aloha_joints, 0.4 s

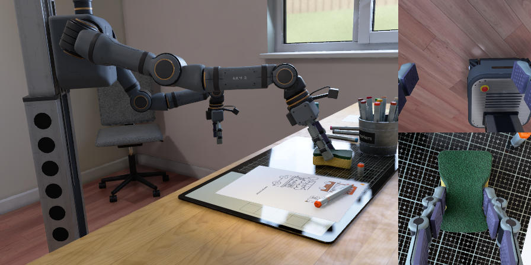R joints 63 21 26 3 -61 13, 738 -485 794, 43 -25 -87, -50 -87 0, 43. L joints 21 0 78 0 -99 0, 532 217 650, 0 0 -100, 0 -100 0, 106. Torso joints 600. Camera 327 -1429 1109, 7 97 -24, 99 -9 -6
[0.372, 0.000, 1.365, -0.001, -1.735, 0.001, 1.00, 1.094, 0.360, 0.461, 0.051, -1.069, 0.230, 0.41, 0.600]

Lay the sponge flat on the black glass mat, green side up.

[0.375, 0.000, 1.361, -0.001, -1.734, 0.001, 1.00, 1.113, 0.357, 0.420, 0.042, -1.041, 0.228, 0.40, 0.600]
